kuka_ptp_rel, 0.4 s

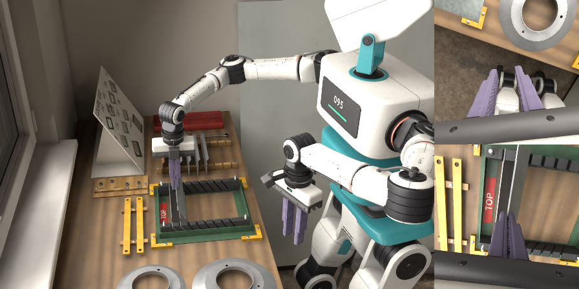R joints 78 41 -86 78 82 -84 -42, 543 -263 117, 0 0 -100, -98 19 0, 1. L joints 108 50 -106 129 -82 81 94, 341 180 218, 0 0 -100, 30 -95 0, 31. Torso joints 376. Base. Camera 837 1142 1135, -25 -82 -52, -95 30 -1

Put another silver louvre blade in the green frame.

R: PTP_REL {A1 -1.03, A2 -1.18, A3 -0.21, A4 -1.81, A5 -0.37, A6 0.66, A7 -0.55}
R: GRIP(0.0)
